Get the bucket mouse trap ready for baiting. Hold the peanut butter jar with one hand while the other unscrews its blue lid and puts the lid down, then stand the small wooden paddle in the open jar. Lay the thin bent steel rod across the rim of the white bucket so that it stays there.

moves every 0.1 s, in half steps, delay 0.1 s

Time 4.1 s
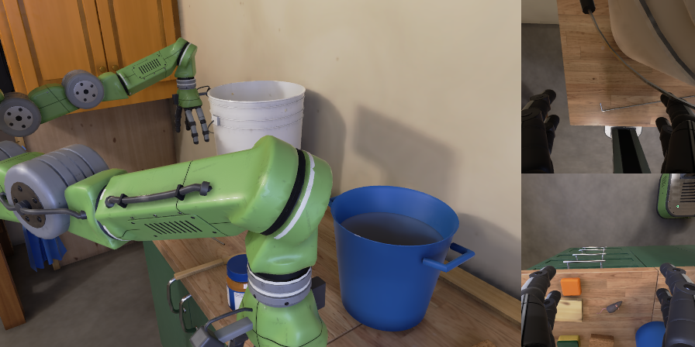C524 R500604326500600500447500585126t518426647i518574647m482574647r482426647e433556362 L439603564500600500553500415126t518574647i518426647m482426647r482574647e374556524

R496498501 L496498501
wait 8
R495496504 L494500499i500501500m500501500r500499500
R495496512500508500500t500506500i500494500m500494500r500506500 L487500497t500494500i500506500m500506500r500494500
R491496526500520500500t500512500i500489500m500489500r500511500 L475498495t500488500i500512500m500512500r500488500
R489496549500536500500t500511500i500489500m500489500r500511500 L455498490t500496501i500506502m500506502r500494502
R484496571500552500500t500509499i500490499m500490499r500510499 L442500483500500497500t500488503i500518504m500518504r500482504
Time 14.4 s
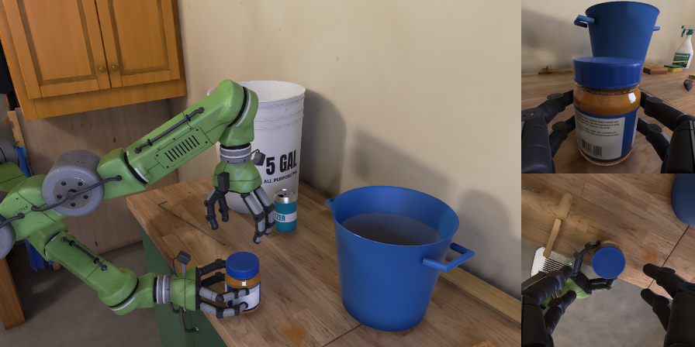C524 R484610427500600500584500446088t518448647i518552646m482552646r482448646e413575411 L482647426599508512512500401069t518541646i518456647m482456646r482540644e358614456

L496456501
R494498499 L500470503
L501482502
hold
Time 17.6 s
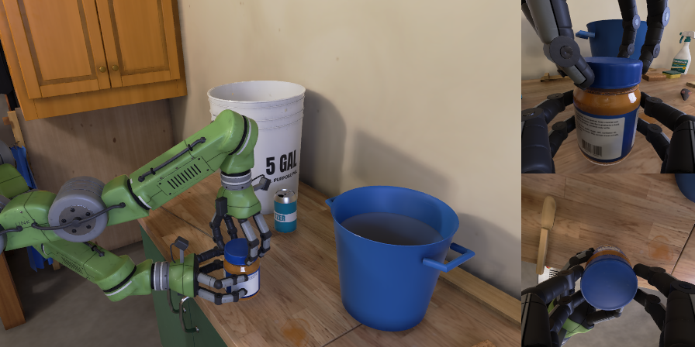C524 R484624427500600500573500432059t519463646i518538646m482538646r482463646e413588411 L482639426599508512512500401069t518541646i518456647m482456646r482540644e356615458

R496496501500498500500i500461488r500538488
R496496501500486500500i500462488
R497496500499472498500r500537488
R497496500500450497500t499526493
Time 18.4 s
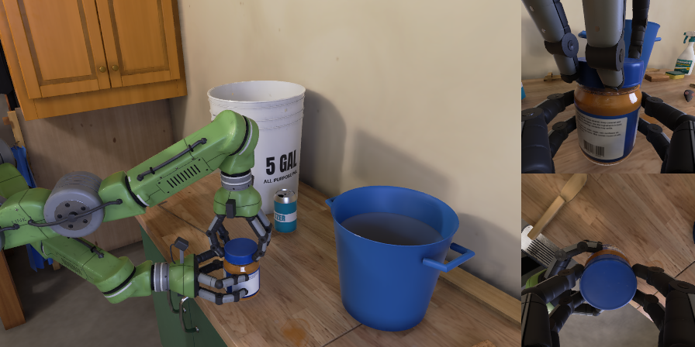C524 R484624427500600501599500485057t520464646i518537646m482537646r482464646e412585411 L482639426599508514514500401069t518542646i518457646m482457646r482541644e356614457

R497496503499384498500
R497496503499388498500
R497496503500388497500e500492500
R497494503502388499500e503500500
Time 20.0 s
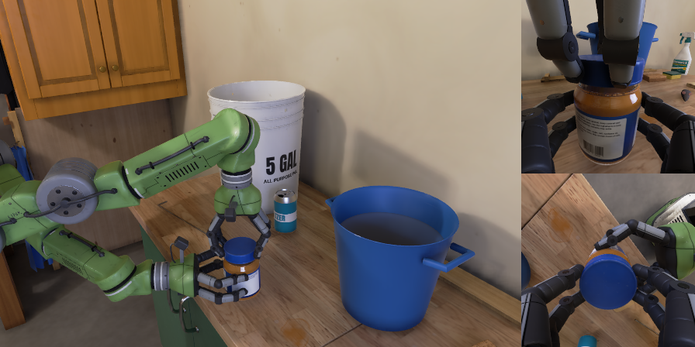C524 R483623427499600500400499501057t520464646i518537646m482537646r482464646e410578411 L482639426599507512512500401069t518542646i518457646m482457646r482541644e356616458

R496494501500388497500i501462488m501462488r501537488e500502500
R497494503502388496500i501462488m501462488r501537488e500504500
R497496503503390497500i502462488m502462488r502537488e502506499
R496496501502388499500i502462488m502462488r502537488e502502499
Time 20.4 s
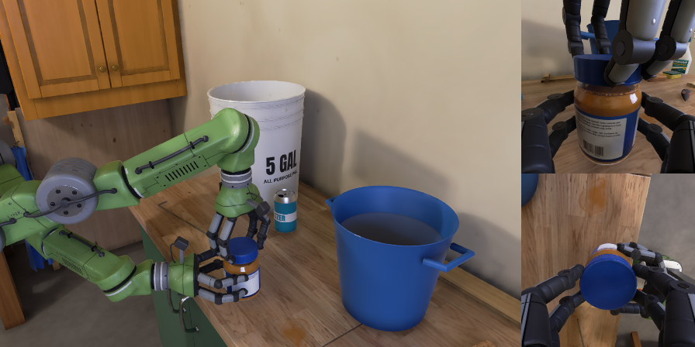C524 R483623427499600500431499427057t520464646i518537646m482537646r482464646e410578411 L482639426599508512512500401069t518542646i518457646m482457646r482541644e356616458

R497496500502392499500i502462488m502462488r502537488e502500499
R497496500502410499500i502462488m502462488r502537488e502504499
R496494501502430499500i502462488m502462488r502537488
R496494501500452497500i502462488m502462488r502537488
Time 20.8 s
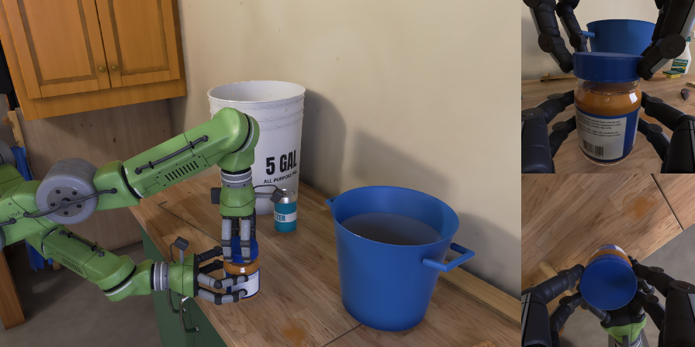C524 R484623427500600500496500400057t520464646i518537646m482537646r482464646e410579411 L482639426599508512512500401069t518542646i518457646m482457646r482541644e355616458

R496492501499468498500i502462488m502462488r502537488
R496492501500480500500i502462488m502462488r502537488
R496490501500490500500i502462488m502462488r502537488
R497494500500496500500i502462488m502462488r502537488
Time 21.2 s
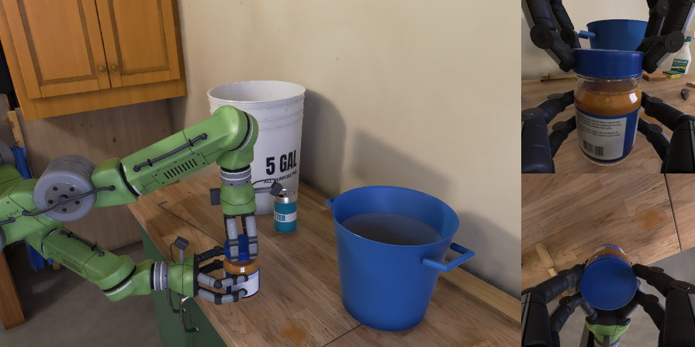C524 R484622427500600500518500402057t520464646i518537646m482537646r482464646e410577411 L482639426599508512512500401069t518542646i518457646m482457646r482541644e355616458

Ri502462488m502462488r502537488
R496498501i502462488m502462488r502537488
Ri502462488m502462488r502537488
Ri502462488m502462488r502537488
Ri502462488m502462488r502537488
R496494501t498524494i502466490m502466490r502533490e506508501 Lt500475495i500535491m500535492r500465490e504496499
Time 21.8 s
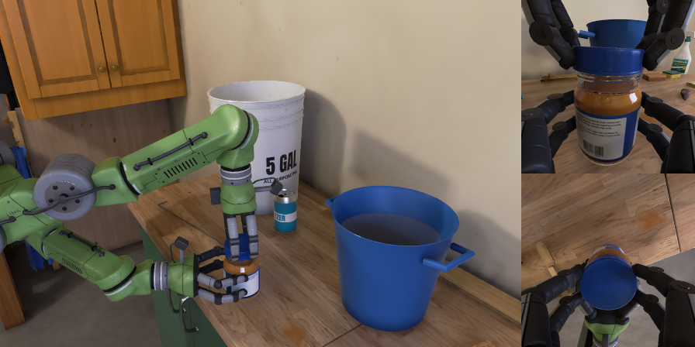C524 R484621427500600500519500402057t520464646i518537646m482537646r482464646e410577411 L482639426599508512512500401069t518542646i518457646m482457646r482541644e355616458

R496488501t498522495i503468492m503468491r503531491e506504501 Lt500477496i500533493m500533494r500468492
R497480503t498520495i503470492m503470492r503529492e508496501 Lt500478496i500531493m500531494r500469492
R498470504t499519496i503471493m503471493r503528493e510488502 Lt500479497i500529494m500529495r500471493
R504474515i503472493m503472493r503527493e516488507 Lt500480497i500528495m500528495
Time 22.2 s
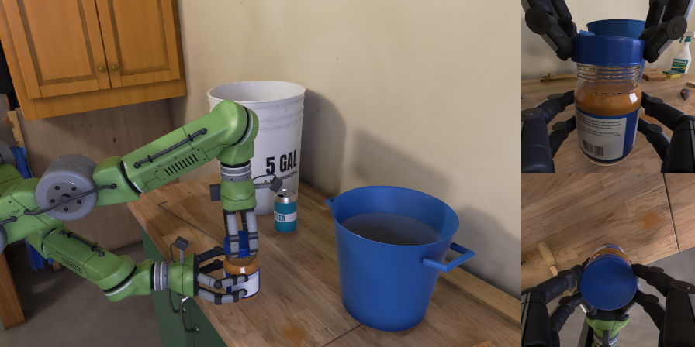C524 R484619427500600500519500402058t519463646i518537646m482537646r482464646e410577411 L482639426599508512512500401069t518542646i518457646m482456646r482541644e355616458

R512490529t499518496i503473494m503473493r503526493e523492515 L496496501r500472494
R518516547i503474494m503474494r503526494e529504523 L496504501t500481497i499527495m499527495r500473494e502498499
R527538563i503474494m503474494r503525494 L496514501
R536556574i503474494m503474494r503525494 L497522500i499526495m499526496
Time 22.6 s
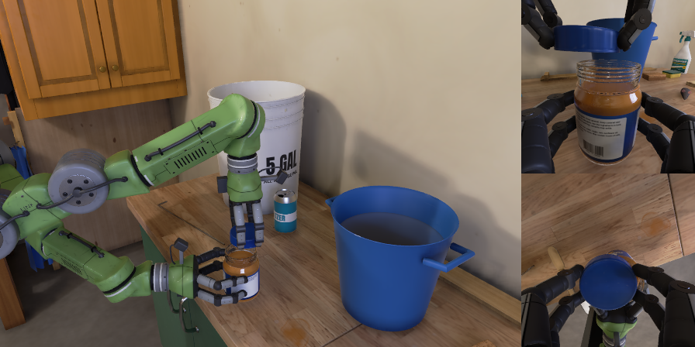C524 R487619435500600500519500402058t519463646i518537646m482537646r482464646e414575414 L482640426599508512512500401069t518542646i518456646m482456646r482541644e356616457

R538562580t498517496i503474494m503474494r503525494 L499530498r500474494
R537566581i503475494m503475494r503525494 L502530499
R535568580i503475494m503475494r503525494 L503520500
R533562571i503475495m503475494r503525494 L500518503
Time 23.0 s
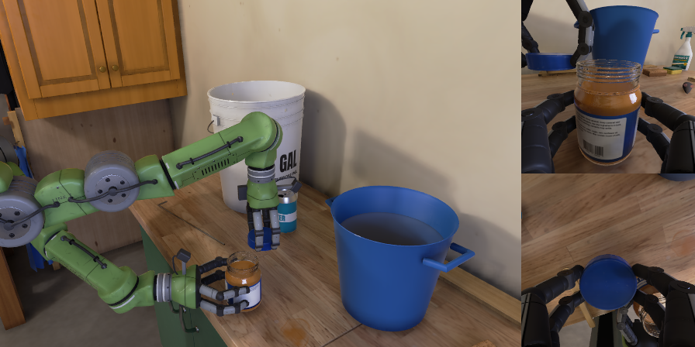C524 R496633451499600499519500402058t519463646i518537646m482537646r482464646e424580423 L483647426599508512512500401070t518542646i518456646m482456646r482541644e358614456

R527558561i503475495m503475494r503525494 L498506501
R519552544i503475494m503475494r503525494 L496502501
R509546526i503475494m503475494r503524494
R503542513i503475494m503475494r503524494
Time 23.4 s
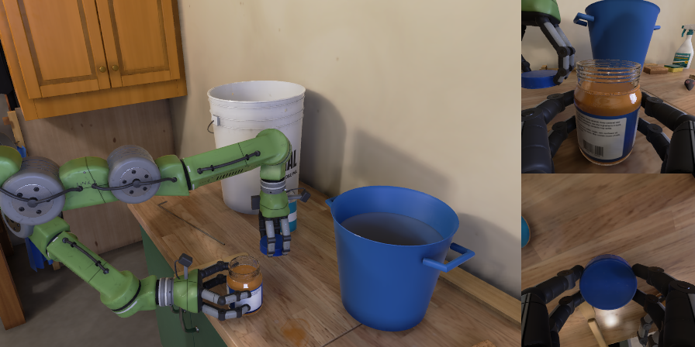C524 R502645463499600499519500402058t519463646i518537646m482537646r482464646e431580431 L483649426599508512512500401070t518542646i518456646m482456646r482541644e360612455

R498540504i503475494m503475494r503524494
R497536500i503475494m503475494r503525494
R497532500i503475494m503475494r503525494 L497498500498500501500
R496524501i503475494m503475494r503524494
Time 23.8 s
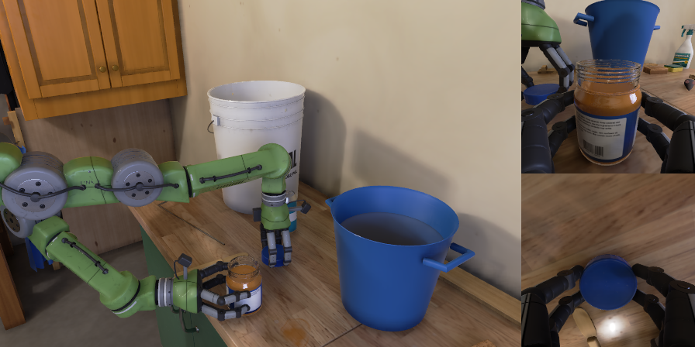C524 R502654463500600500519500402058t519463646i518537646m482537646r482464646e432582432 L483649426599508512512500401070t518542646i518456646m482456646r482541644e360612455

R496516501i503475495m503475494r503524494
Ri503475495m503475494r503525494 L497498503
R497500500i503475494m503475494r503525494
Ri503475494m503475494r503524494
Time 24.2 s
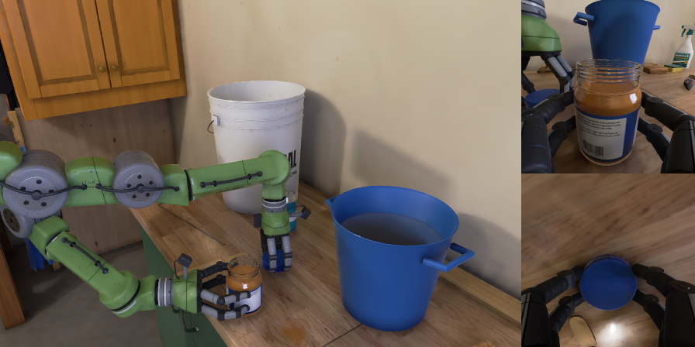C524 R503657464500600500519500402058t519463646i518537646m482537646r482464646e432583432 L483649426599508512512499401070t518542646i518456646m482456646r482541644e360612455

Rt499517497i503475495m503475494r503524494
Ri503475495m503475494r503525494
Ri503475495m503475494r503525494
Ri503475494m503475494r503525494 L496496501
Ri503475494m503475494r503525494
Ri503475494m503475494r503525494 L498496501
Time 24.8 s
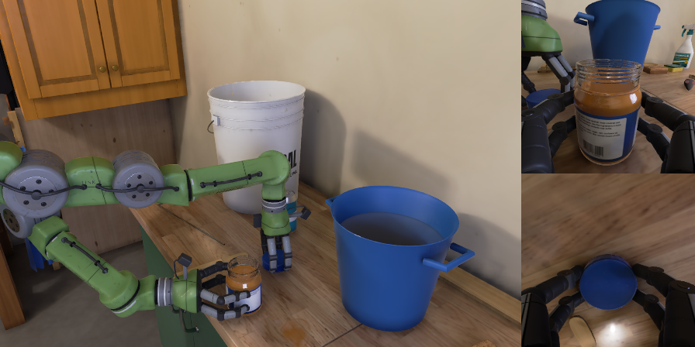C524 R503657464500600500519500402058t519463646i518537646m482537646r482464646e433583432 L483649426599508512512499401070t518542646i518456646m482456646r482541644e360613455

Ri503475495m503475494r503525494
Rt499515497i503479496m503479495r503521495 L498498501t501484498i499522497m499522497r499478496
Rt500506499i501491499m501491499r501509499 Lt500493500i500509500m500509500r500491499
Rt500499500i500501500m500501500r500500501 Lt500500501i500500501m500500501r500500501
Rt500499500r500499500 Lt500501501i500499501m500499501r500501502
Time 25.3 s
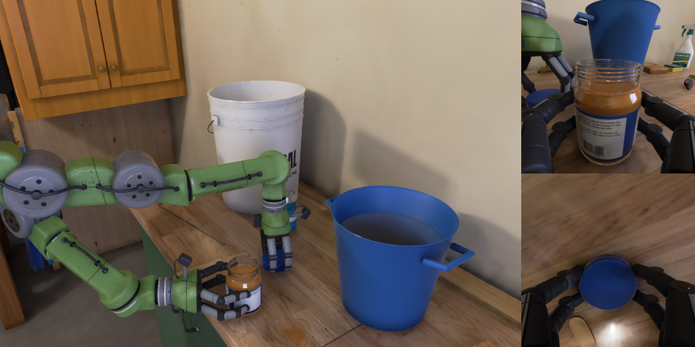C524 R503657464500600500519500402059t519463646i518538646m482537646r482463646e432583432 L483649426599508512512499401070t519542646i518456646m482456646r482542645e360613455

Rt500499500i500501500m500501500r500499500 Lt500501500i500499500m500499500r500501502
Rt500498500i500502500m500502500r500498499 Lt500502500i500498500m500499500r500501501
Rt499496500i500504500m500504500r500496500 Lt500504500i500496500m500496500r500504501
Rt499494500i500507500m500506500r500493500 Lt500508500i500493500m500493500r500508500
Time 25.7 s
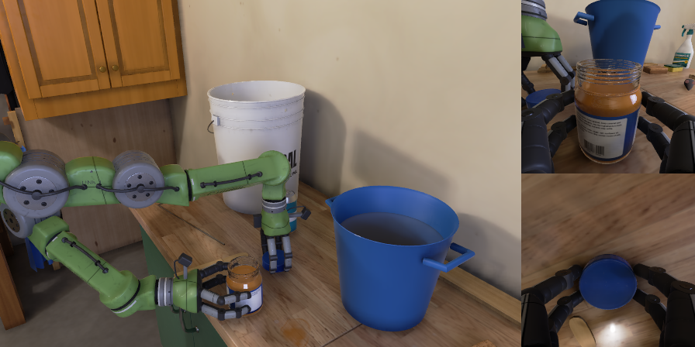C524 R503658464500600500519500402064t519460646i518540646m482539646r482461647e433583432 L483649426599508512512499401075t518545647i518454647m482454647r482544647e360613455

Ri500504500r500495500 Lr500508500
Rt500498500
Lm500499500
hold
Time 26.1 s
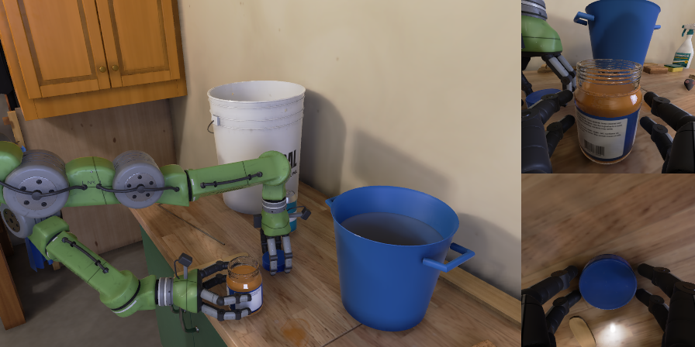C524 R503658464500600500519500402074t518455646i518545646m482545646r482455647e433584432 L483649426599508512512499401089t518553647i518447647m482447647r482552647e360613455

hold
R494490499 L490496501
R494478499 L480494498
R496456501 L458488496
R496436501 L438482494
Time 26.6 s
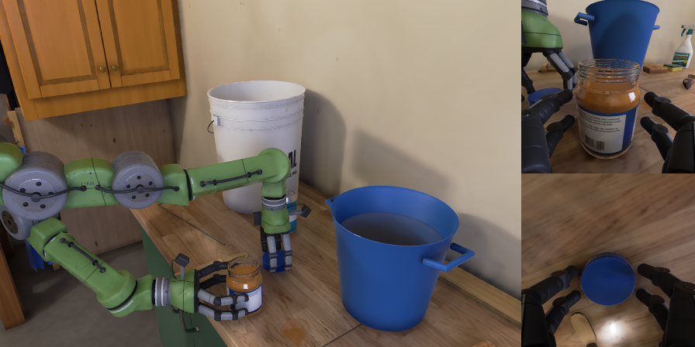C524 R503655464500600500519500402074t518455646i518545646m482545646r482455647e432584432 L481649425599509512512499401090t518553647i518447647m482447647r482553647e358614455

R494424499 L427480493
R494420499 L430480494
R496436498 L445484494
R499456498 L463490497
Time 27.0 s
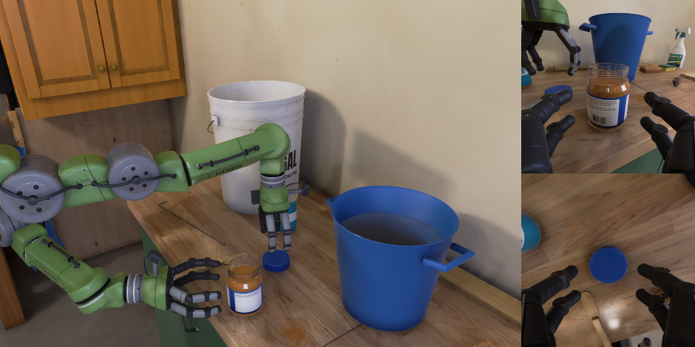C524 R502639464501600500519500402074t518455646i518545646m482545646r482455646e431579431 L466645424599509512512499401090t518553647i518447647m482447647r482553647e345622460

R499478498 L483494498
hold
L497496500
R496498501
